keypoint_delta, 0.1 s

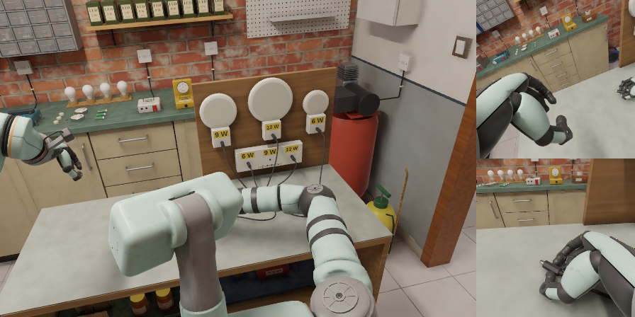R -217 678 867, -70 69 16, 22 0 98, 6, tips 15 25 91, 15 50 92, 5 36 62. L -389 399 662, 35 93 15, 39 0 -92, 13, tips 14 -22 90, 14 -57 91, 5 -36 62. Base. Camera 677, -3 50 87, 100 6 0

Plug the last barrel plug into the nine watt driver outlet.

R500501500498501495500501503t499498500i501496500m500500500 L500500500502500496498500505t500500500i500499500m500500500
